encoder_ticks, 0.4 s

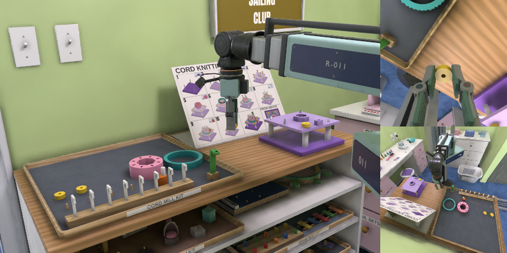R joints 51 95 33 33 0 -95 -34, 383 -404 126, 0 0 -100, -28 -96 0, 24. Torso joints 614. Base. Camera 471 619 421, 3 -96 -28, -100 -2 -5
2624,3133,33,33,2050,965,1658,24,614,0,0,2048

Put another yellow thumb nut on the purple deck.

2795,3153,21,21,2049,945,1055,0,614,0,0,2048
